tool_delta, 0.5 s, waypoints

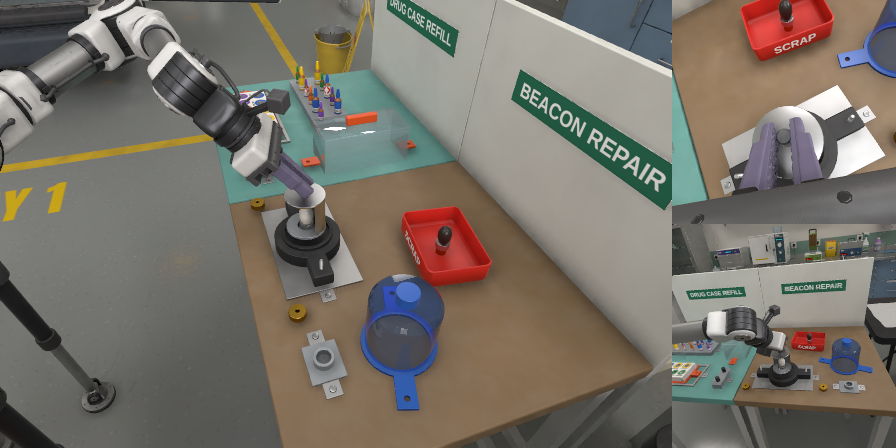R -47 407 534, 66 75 3, 4 0 -100, 13. Camera 1322, 1 68 74, 100 -1 0

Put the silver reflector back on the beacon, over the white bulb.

R497501503500500500495
